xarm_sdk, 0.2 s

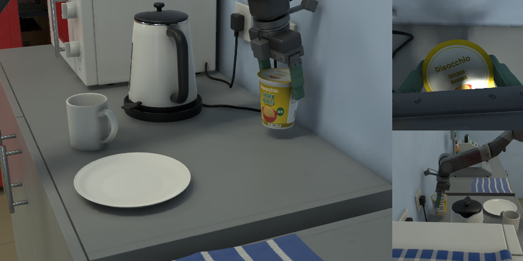R 799 78 959, 26 3 -97, 11 -99 0, 91. Camera 189 -898 1345, 36 84 -39, 92 -40 0
arm.set_servo_cartesian([799.2, 78.2, 959.1, -179.8, -14.9, 6.1])
arm.set_gripper_position(702)

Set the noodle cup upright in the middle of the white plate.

arm.set_servo_cartesian([790.5, 75.9, 982.4, -179.8, -14.9, 6.1])
arm.set_gripper_position(672)
